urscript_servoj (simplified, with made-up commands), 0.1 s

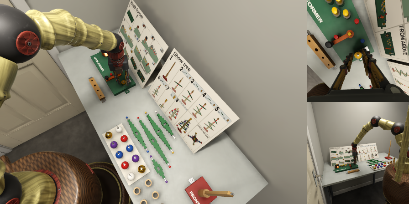R joints -22 27 33 79 0 41 148, 609 240 63, 0 0 -100, 81 -58 0, 33. Torso joints 244. Base. Camera 350 -272 877, 32 33 -89, 73 -69 1
servoj([-0.3904, 0.4798, 0.5674, 1.3773, 0.0051, 0.7117, 2.5794])
rq_move(191)
set_torso([0.244])
set_base([0.000, 0.000, 0.0000])

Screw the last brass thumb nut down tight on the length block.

servoj([-0.3884, 0.4317, 0.5614, 1.4080, 0.0044, 0.7369, 2.5857])
rq_move(139)
set_base([0.000, 0.000, -0.0001])
